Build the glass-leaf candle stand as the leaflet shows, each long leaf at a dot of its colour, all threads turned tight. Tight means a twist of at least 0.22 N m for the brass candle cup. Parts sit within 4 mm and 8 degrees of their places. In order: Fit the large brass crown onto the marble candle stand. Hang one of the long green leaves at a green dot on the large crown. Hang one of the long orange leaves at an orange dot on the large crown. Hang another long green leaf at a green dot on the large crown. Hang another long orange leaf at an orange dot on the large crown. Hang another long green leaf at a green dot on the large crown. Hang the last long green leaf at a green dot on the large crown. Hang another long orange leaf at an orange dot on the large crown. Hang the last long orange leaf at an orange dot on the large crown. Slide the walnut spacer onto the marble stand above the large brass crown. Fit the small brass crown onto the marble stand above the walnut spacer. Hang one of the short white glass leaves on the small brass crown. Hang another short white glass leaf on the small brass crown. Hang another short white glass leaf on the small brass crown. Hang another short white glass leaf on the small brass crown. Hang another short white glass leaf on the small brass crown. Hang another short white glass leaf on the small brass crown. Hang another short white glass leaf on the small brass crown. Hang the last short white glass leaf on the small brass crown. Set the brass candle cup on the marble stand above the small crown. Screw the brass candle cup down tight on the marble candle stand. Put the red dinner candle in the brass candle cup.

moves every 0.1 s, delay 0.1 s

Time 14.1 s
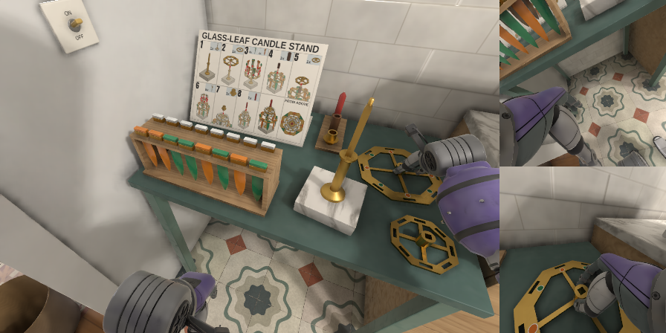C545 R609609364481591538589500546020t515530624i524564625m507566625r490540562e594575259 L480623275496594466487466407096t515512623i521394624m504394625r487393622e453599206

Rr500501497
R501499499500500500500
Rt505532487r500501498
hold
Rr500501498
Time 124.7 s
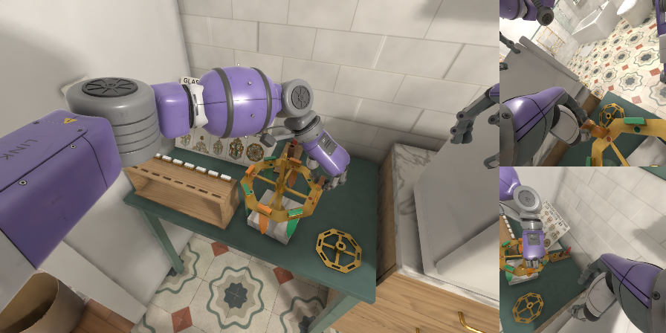C545 R591552320499600499489500599041t515519624i524575625m506575625r490540566e625543240 L545602342513597520421498561008t516466625i524442625m506444625r490457556e461540313

L500527500e505515497
L500518500
L500511500
L500505500t500493498i500503499m500504498
Lt500498499i500501499m500502499
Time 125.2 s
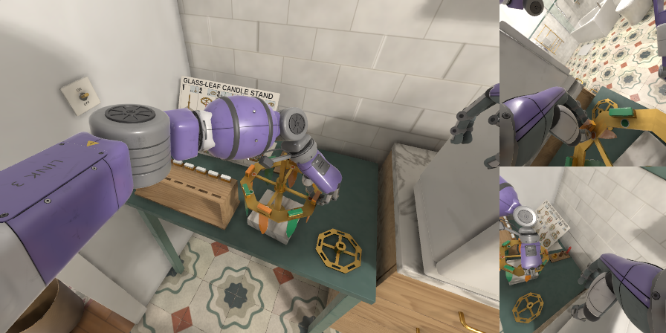C545 R591552320499600499489501599041t515519624i524575625m506575625r490540566e625543240 L546613342513597520421498561008t515466624i524442625m506443625r490457556e463545312

L500501500t500501500i500499500m500499500
Lt500501500i500498500
Lt500501500i500498500m500498500
Lt500502500i500497500m500497500
Lt500505500i500494500m500493500r500501502
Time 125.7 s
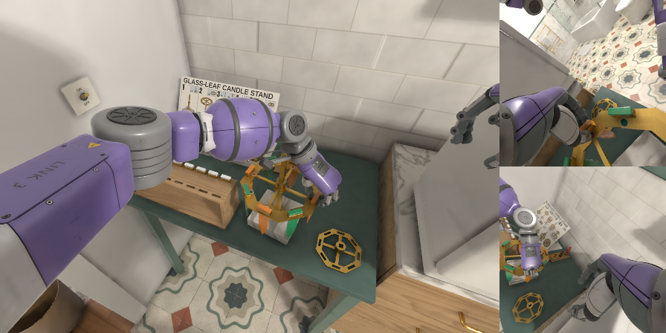C545 R591552320499600499489501599041t515519624i524575625m506575625r490540566e625543240 L546613342513597520421498561013t515468625i524439625m506441625r490457556e463546312

Lt500507500i500493500m500491500r500501505
Lt500505500r500503506
Lr500502506
Lr500501505
hold
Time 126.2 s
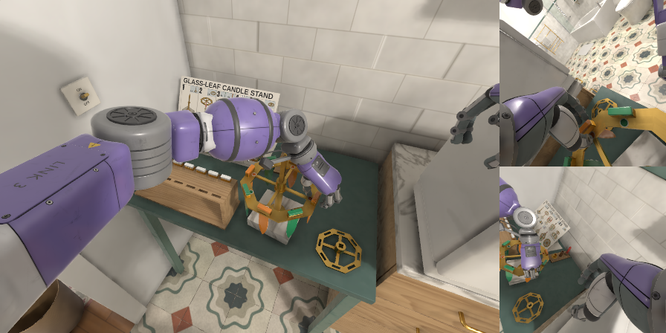C545 R591552320499600499489501599041t515519624i524575625m506575625r490540566e625543240 L546613342513597520421498561027t515474625i524433625m506432625r490460564e463546312

Lr500500502
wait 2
R497504501
R493510503
R486518505
R481525507
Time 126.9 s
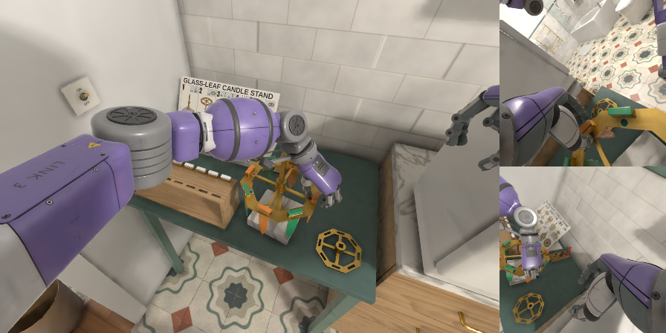C545 R589555320499600499489501599041t515519624i524575625m506575625r490540566e624545241 L546613342513597520421498561028t515475625i524433625m506432625r490460566e463546312

R475532510
R473535511
R474533510
R478528508
R484520506501500500500
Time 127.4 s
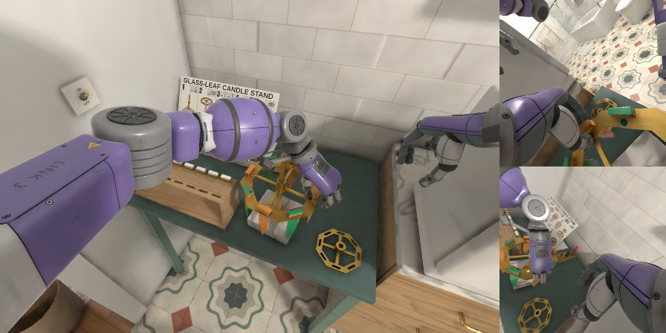C545 R575572325499600499489501599041t515519624i524575625m506575625r490540566e619555247 L546613342513597520421498561028t515475625i524433625m506432625r490460566e463546312

R491512504
R495506501
hold
R500500500
hold
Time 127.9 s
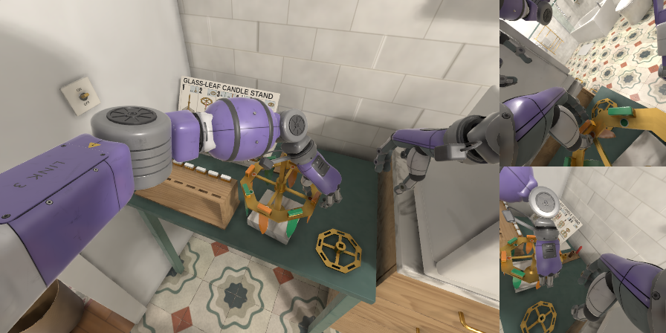C545 R571577327499600500489500599041t515519624i524575625m506575625r490540566e617558248 L546613342513597520421498561028t515475625i524433625m506432625r490460566e463546312

L500499500
L500495500
L499490500
L499481500500499500500
L498473500499497500500
L493465501499493500500
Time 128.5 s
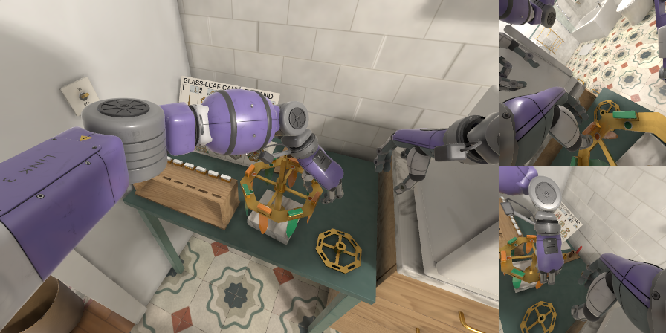C545 R571577327499600500489500599041t515519624i524575625m506575625r490540566e617558248 L545605342513597520419498559028t515475625i524433625m506432625r490460566e460541313

L489461502498490500500e478472505
L486459503498486499500e474469503
L482460503497483499500e470469501
L477467503497482499500
L471474504497481499500
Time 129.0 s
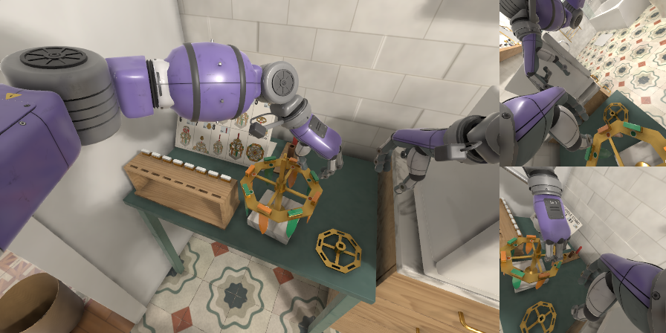C545 R571577327499600500489500599041t515519624i524575625m506575625r490540566e617558248 L536585343508598519406501535028t515475625i524433625m506432625r490460566e445526314

L465483505497481499500
L460492506497481499500
L457498506497482499500e462488487
L456501506497482499500e463488485
L456505506497481499500e465492484
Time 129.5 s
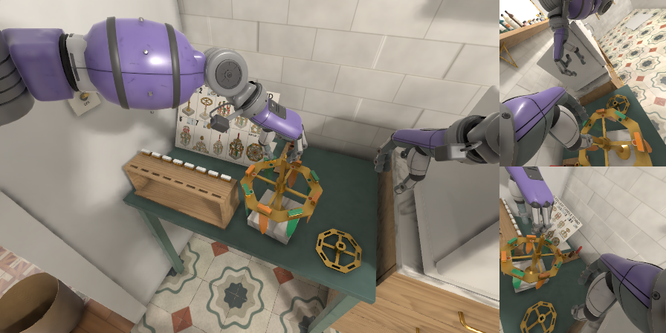C545 R572577327499600500489500599041t515519624i524575625m506575625r490540566e617558248 L514580346504599517400504500028t515475625i524433625m506432625r490460566e424518308

L456509506497482500500e468497484
L456508507497482500500e470498483
L457510507497482499500e472499482
L456512507497481499500
L456512506497481500500
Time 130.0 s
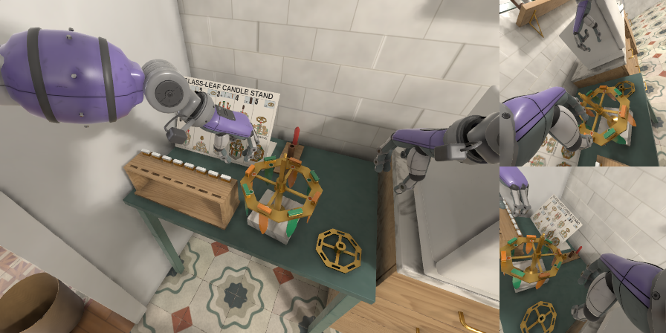C545 R572577327499600500489500599041t515519624i524575625m506575625r490540566e617558248 L490585349501599512407505465028t515475625i524433625m506432625r490460566e407517298

L456512506497481500500
L456510507498482499500
L455511506497481499500e479505480
L455512506497481500500e482503481
L457511507498482500500e485504483
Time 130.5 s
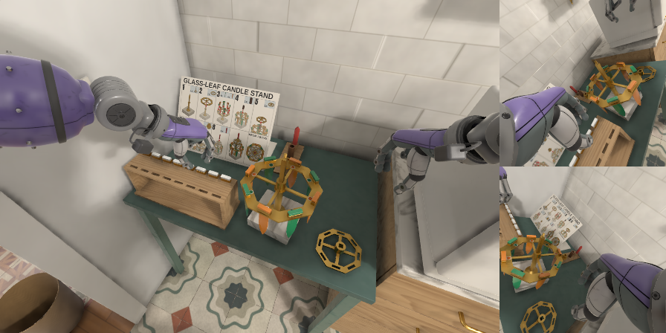C545 R572577327499600500489500599041t515519624i524575625m506575625r490540566e618558248 L466591352499600506425504434028t515475625i524433625m506432625r490460566e395520287

L456511507498481500500
L456512506497481499500
L457511506497482499500
L461510506498484500500
L465509506498485500500
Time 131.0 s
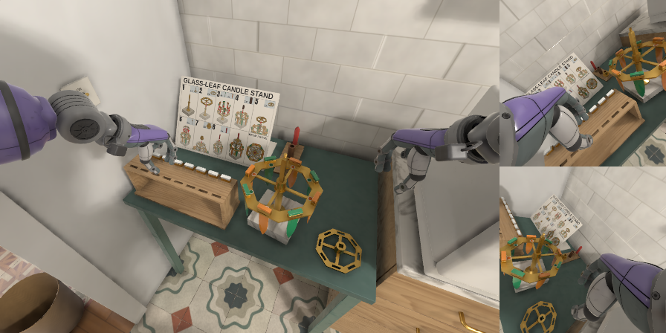C545 R572577327499600500489500599041t515519624i524575625m506575625r490540566e618557248 L440598355500600501454501411028t515475625i524433625m506432625r490460566e388523277

L474507504498489500500
L485504502499494500500
L493501501500497500500
hold
hold
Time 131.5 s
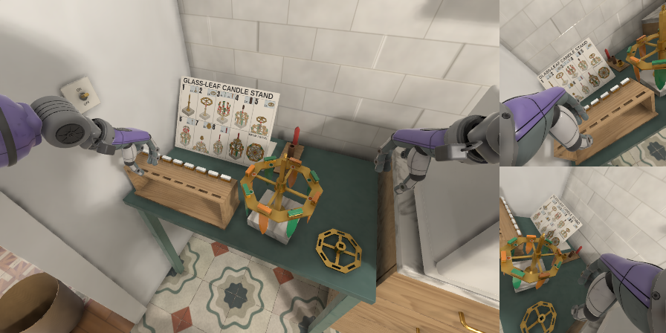C545 R571577327500600500489500599041t515519624i524575625m506575625r490540566e617557248 L434599356500600500462500407028t515475625i524433625m506432625r490460566e387524275

B500501499
B501504492
R500500500 B504509479
B508515464
B511521450
B512525440
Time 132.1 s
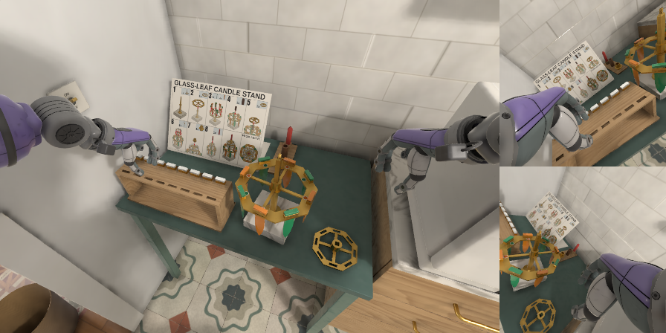C545 R572577327499600500489500599041t515519624i524575625m506575625r490540566e617558246 L434599356500600500462500408028t515475625i524433625m506432625r490460566e386524279

B514529432
B515530428
B515530428
B515528432
B513525439
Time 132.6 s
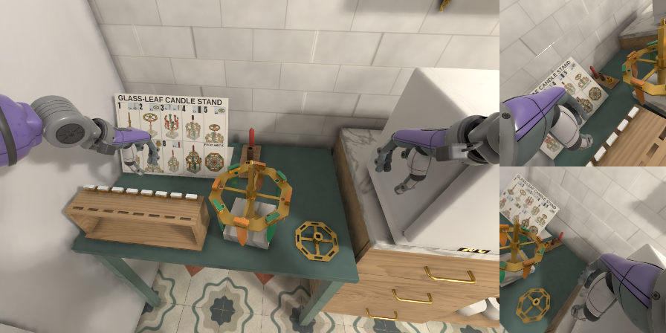C545 R572577327499600500489500599041t515519624i524575625m506575625r490540566e617557245 L434599356500600500462500408028t515475625i524433625m506432625r490460566e387524279

L501500500 B511521448
B508516460
B505511473
B502505489
hold
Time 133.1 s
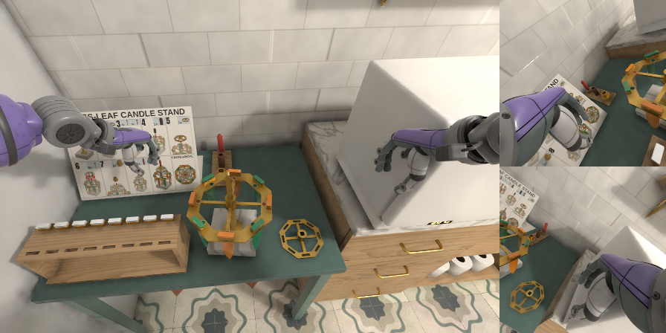C546 R572577327500600500489500599041t515519624i524575625m506575625r490540566e618557247 L434600356500600499462500408028t515475625i524433625m506432625r490460566e387524275

hold
hold
hold
hold
R500502500 L500502500
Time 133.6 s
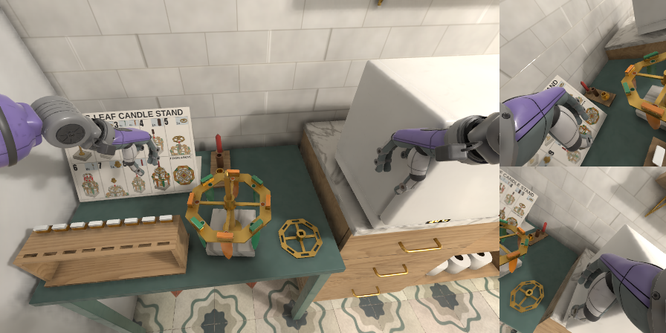C545 R572577327500600500489500599041t515519624i524575625m506575625r490540566e618557248 L434599356500600500462500408028t515475625i524433625m506432625r490460566e387524275

R500508500499500500500e500508501 L500509499499500500500e498514499
R500516500e501517503 L500516499e496527499
R500522500499500500500e502525505 L499523499499500500500e495535498
R500523500e503527504 L500523500500500500500e495535498
R500526500500500500500e502528503 L500527499e496536499
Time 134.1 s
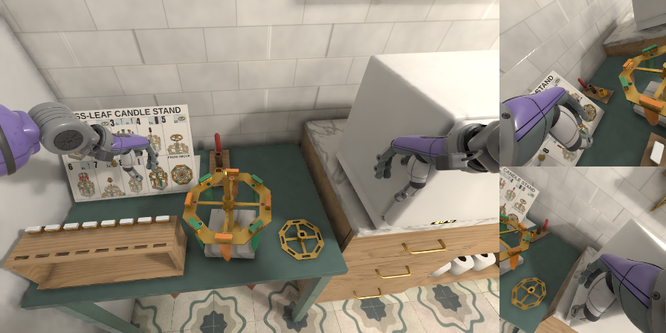C545 R571578322499600498489501599041t515519624i524575625m506575625r490540566e618561244 L434601351500600498462498408028t515475625i524432625m506432625r490460566e385531270

R500524500e502526502 L500524500e497532499
R500521500e502524502 L500521500e498528499
R500518500e502522503 L500517501e498524499
R500517500e502521503 L500517500e498523499
R500519500e502521502 L500519500e498524499
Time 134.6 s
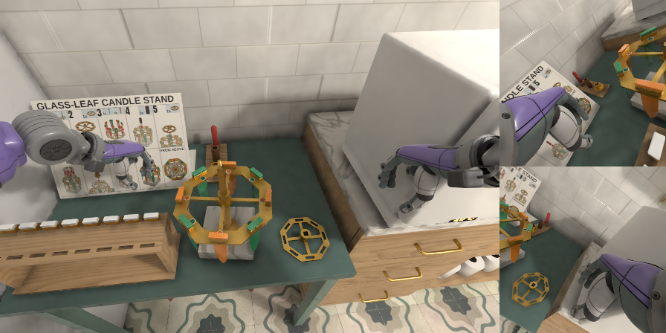C545 R570577316499600498489501599041t515519624i524575625m506575625r490540566e618559240 L433600345500600498462498408028t515475625i524433625m506432625r490460566e382532264

R500518500e502521502 L500518500e499523499
R500517500e501521502 L500517500e499522499
R500517500e501520502 L500517500e499521499
R500517500e501519501 L500517501e499520500
R500517500501500500500e501518500 L500517501501500500500e499519500
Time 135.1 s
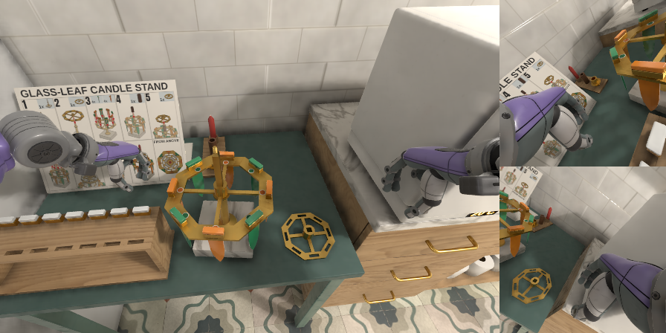C545 R570576313499600499489501599041t515519624i524575625m506575625r490540566e618560238 L432599342500600498462498408028t515475625i524433625m506432625r490460566e382534260

R500518500e502518500 L500518500e499520499
R500519500e501520501 L501518501e499522499
R500518500e501520502 L501519500e499523499
R500515500e501518503 L500515501e499521499
R500512500e501516503 L500511500e499519498
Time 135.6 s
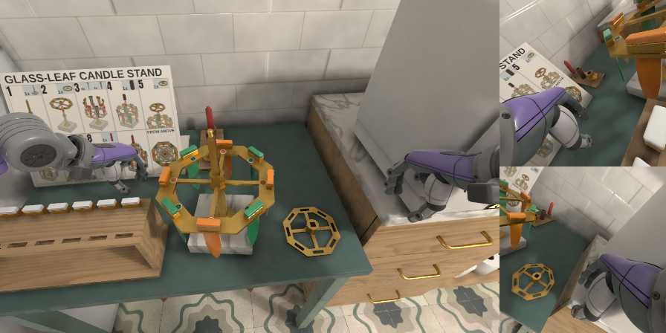C545 R569575310499600500489500599041t515519624i524575625m506575625r490540566e618559236 L432597340500600499462499408028t515475625i524433625m506432625r490460566e381535258

Re500509502 L500505500501500500500e498512499
R500500501501500500500
R500500500
hold
L500501500
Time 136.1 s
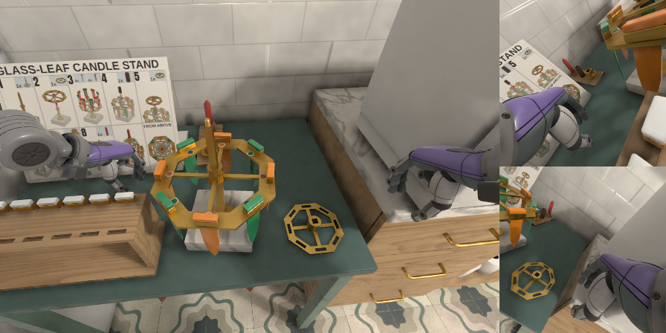C545 R569573310499600500489500599041t515519624i524575625m506575625r490540566e618558235 L432596339500600500462500408028t515475625i524433625m506432625r490460566e380534256

Li500499500m500499500
L502497503t500506500i500493500m500494500
L504493506t500509500i500490500m500491500
L509486513500501500500
L514479520500502500500
L517472526500502500500
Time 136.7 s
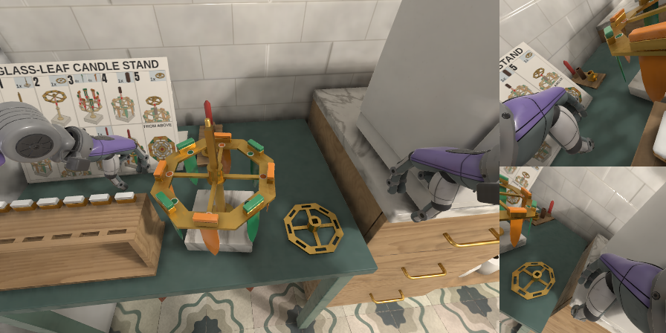C545 R569573310499600500489500599041t515519624i524575625m506575625r490540566e618558236 L435591343500600500461500408045t515483625i524423625m506423625r490460566e383537261

L520467531500502500500
L521465532500503500500
L521465532500503500500
L522465532500502500500
L522466532500502500500
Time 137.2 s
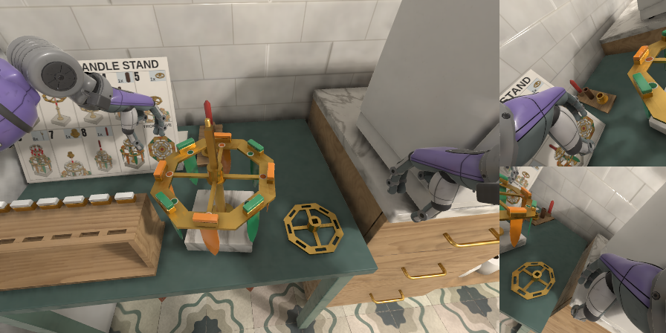C545 R569573310500600500489500599041t515519624i524575625m506575625r490540566e618558235 L447571362500600499456499410046t515483625i524422625m506423625r490460566e395540281

L522465532501502500500
L521465532501502500500
L521464533501503500500
L521466532e537476528
L521472530501502501500e537474524
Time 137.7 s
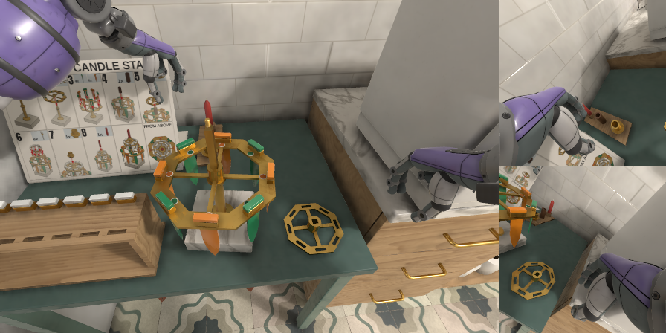C545 R569573310500600500489500599041t515519624i524575625m506575625r490540566e618558235 L458552380501600499452500412046t515483625i524422625m506423625r490460566e415532298

L519481528501503501500
L515498524501502500500
L512516519501502500500
L509534515501502500500
L508546512500502500500
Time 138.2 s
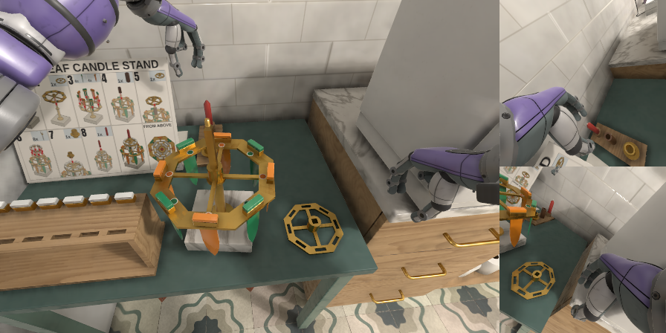C545 R569573310499600500489500599041t515519624i524575625m506575625r490540566e618558235 L466551391500600499448500414046t515483625i524422625m506423625r490460566e430528306

L507552510500502500500
L506551509501503500500
L504548507
L503544505501501500500
L502537503500501500500
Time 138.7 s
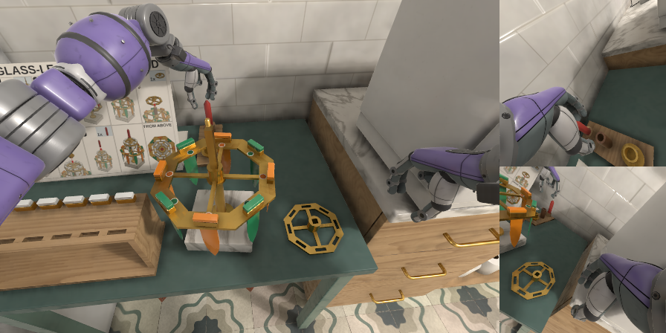C545 R569573310499600500489500599041t515519624i524575625m506575625r490540566e618558235 L469578396500600499445500416046t515483625i524422625m506423625r490460566e436539306

L501529501
L500520500
L500514500
L500506500
L500502500
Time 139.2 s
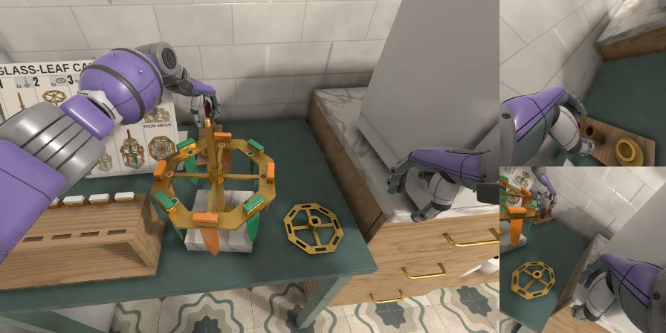C545 R569573310499600500489500599041t515519624i524575625m506575625r490540566e618558235 L469591396500600499444500417046t515483625i524422625m506423625r490460566e439543306

hold
hold
L500503500
L500506500
L500509500501500500500
L500512501
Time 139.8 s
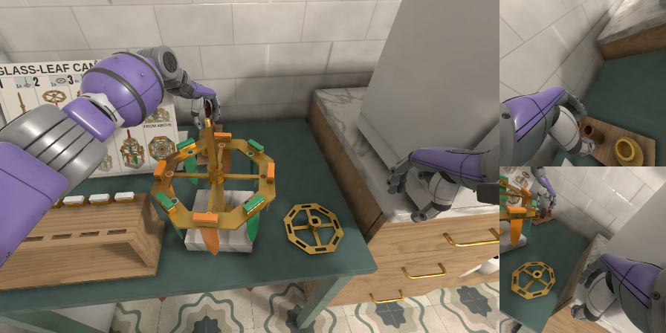C545 R569573310499600500489500599041t515519624i524575625m506575625r490540566e618558235 L469592396500600500444500417046t515483625i524422625m506423625r490460566e439544305

L500512501
L501510500
L500507500
L500504500
hold
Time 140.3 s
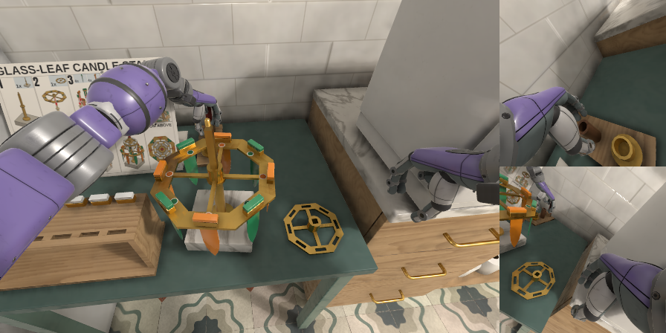C545 R569573310499600500489500599041t515519624i524575625m506575625r490540566e618558235 L469598397500600500444500417046t515483625i524422625m506423625r490460566e441546305

hold
hold
L499501500500500501500t500495500i500505500m500505500
L499502500t500493500
Li500505500m500505500
Lt500495500i500505500m500505500
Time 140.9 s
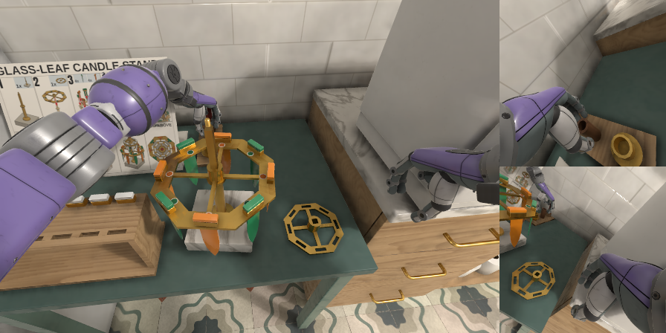C545 R569573310499600500489500599041t515519624i524575625m506575625r490540566e618558235 L469598397499600500444500417035t515477625i524427625m506428625r490460566e441546305

Lt500495500i500504500m500505500
Lt500495500i500504500m500505500
Lt500495500i500504500m500505500
Lt500495500i500504500m500505500
Lt500500499i500505500m500501500
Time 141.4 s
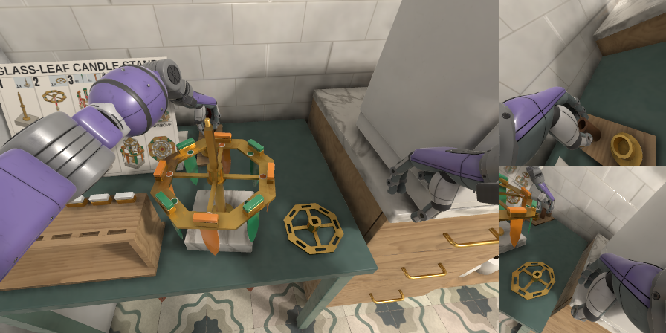C545 R569573310499600500489500599041t515519624i524575625m506575625r490540566e618558235 L469598396500600500444500417023t515472625i524434625m506435626r490460566e441546305

Lt500500499i500505500
Lt500491498i499502499m500504498
Lt501484496i499503498m500507497r500500497
hold
Li499505499r500500497
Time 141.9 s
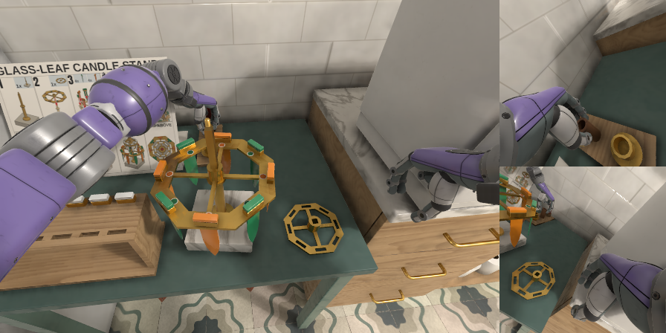C545 R569573310499600500489500599041t515519624i524575625m506575625r490540566e618558235 L469598396499600500444500417021t515470624i524435625m506435625r490460563e441546305

L500498500m500507498r500500497
L500494500i499506499
L500485500m499508497r500499497
L500476500500501500500t501486497r500499497
L500465500t501486496i499506498e493484504
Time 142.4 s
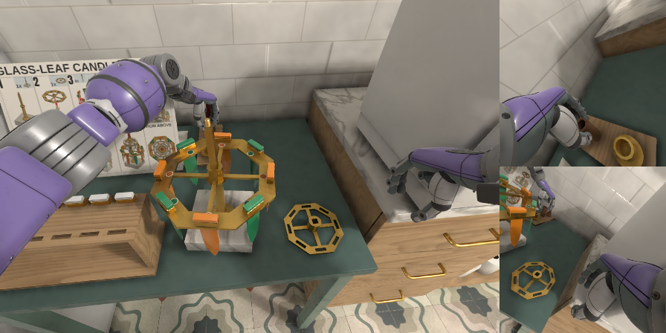C545 R569573310499600500489500599041t515519624i524575625m506575625r490540566e618558235 L469592396499600500444500417020t515470624i523435625m506435625r490459559e439544306

L500457500500501500500m500508497r500499498e492478504
L501453498500502500500t501485496i499507498r500499498
L501451495m500509497
L503454486499502500500r500499499
L505458477499503500500t501484495
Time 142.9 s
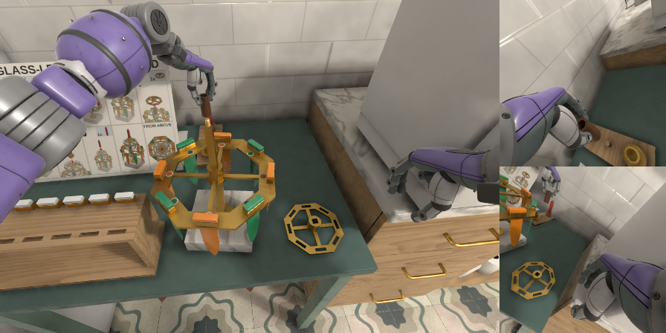C545 R569573310499600500489500599041t515519624i524575625m506575625r490540566e618558235 L470567393499600500441500419020t515470624i523435625m506435625r490458556e433534306

L507464469t502482495i499508498m500509496
L508467462500502500500
L509469458500503500500m500510496
L510469457499503499500e477493490
L510470457498503499500
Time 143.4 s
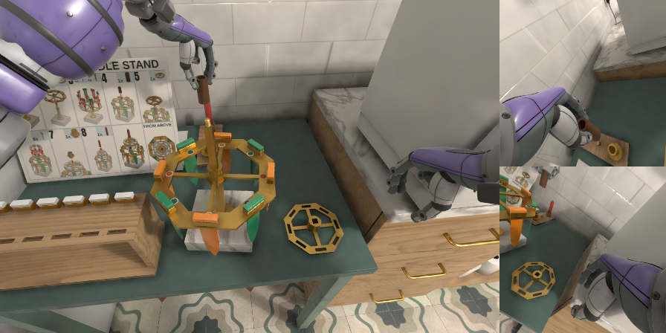C545 R569573310499600500489500599041t515519624i524575625m506575625r490540566e618558235 L475549373499600501438501422020t516470625i524435625m506436625r490457556e419532301

L510469457499503500500
L510469457499503500500
L510469457
L510469457499502500500
L510470457499503500500
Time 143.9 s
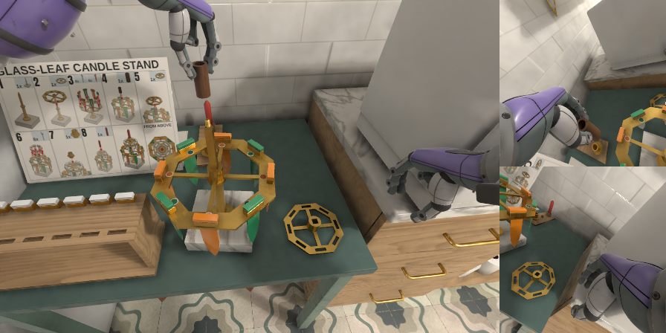C545 R569574310499600500489500599041t515519624i524575625m506575625r490540566e618558235 L480532350499600501435500424020t516470625i524435625m507436625r490457556e413527298

L510474455499503499500
L510479456499503499500e497488498
L510486458e497490498
L509495463499502500500e498492498
L507501473t500483495e497498498
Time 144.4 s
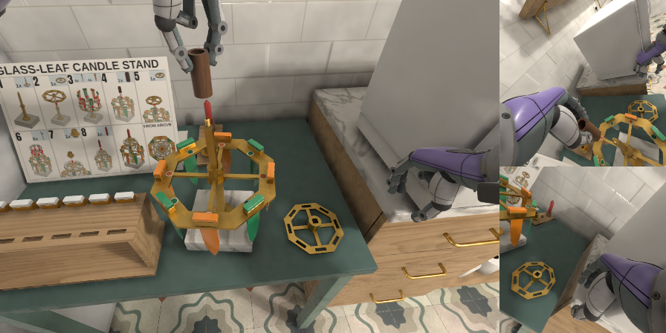C545 R569573310499600500489500599041t515519624i524575625m506575625r490540566e618558236 L485523327500600501431500427020t516470625i524435625m507436625r490457556e411521297

L504505484499501500500
L502506493
L501505498
hold
hold
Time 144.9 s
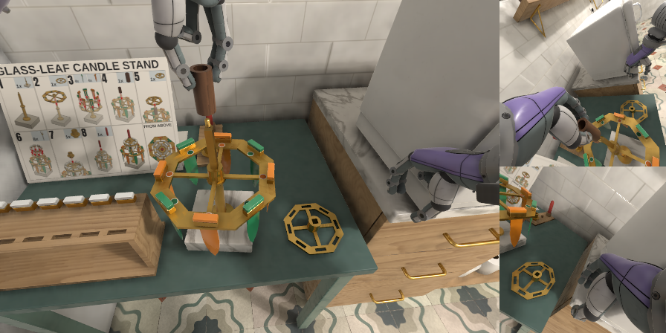C545 R569573310499600500489500599041t515519624i524575625m506575625r490540566e618558235 L486525323500600500431500428020t515470625i524435625m507436625r490457556e411522296

hold
L500501499
L499502499
L499503499
L499504499500500499500
L499506499
L499508500501500499500
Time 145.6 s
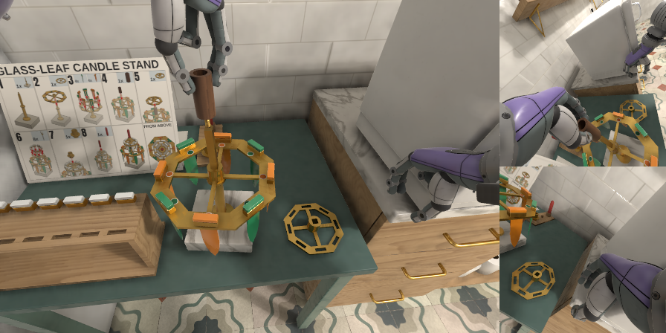C545 R569573310499600500489500599041t515519624i524575625m506575625r490540566e618558235 L486527322500600500431500428020t515470625i524435625m507436625r490457556e409524295

L500511500
L500512500
L500516500
L500519500
L500524500
